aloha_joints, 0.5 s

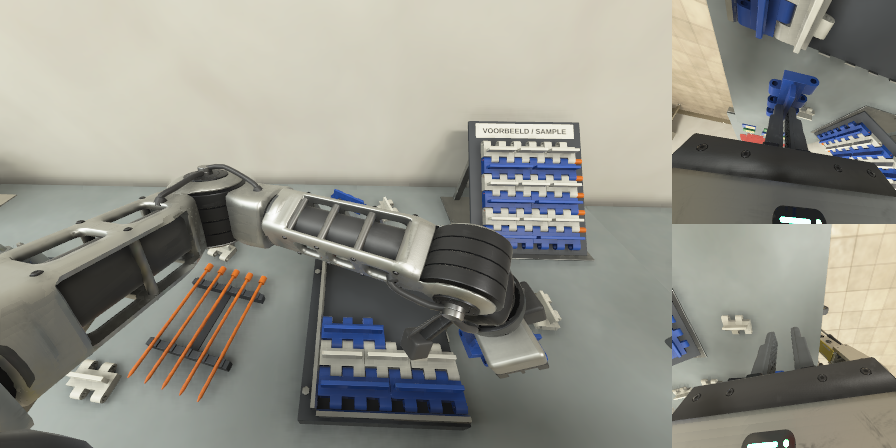R joints 112 96 -105 131 -88 96 -71, 288 -370 147, 0 0 -100, -96 -29 0, 21. L joints 72 1 -87 111 -125 69 35, 291 -187 106, 14 -56 -82, 97 24 0, 5. Torso joints 437. Base. Head 10 45. Camera 120 14 453, 70 12 -71, 17 -99 0
[1.258, 0.016, -1.526, 1.935, -2.188, 1.199, 0.605, 0.04, 1.948, 1.667, -1.832, 2.285, -1.528, 1.680, -1.245, 0.19, 0.437, 0.000, 0.000, 0.000, 0.171, 0.784]

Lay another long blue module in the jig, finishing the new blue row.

[1.277, 0.372, -1.500, 2.166, -2.032, 1.118, 0.381, 0.00, 1.900, 1.371, -1.833, 2.205, -1.484, 1.576, -0.665, 0.19, 0.436, 0.000, 0.000, 0.000, 0.171, 0.784]
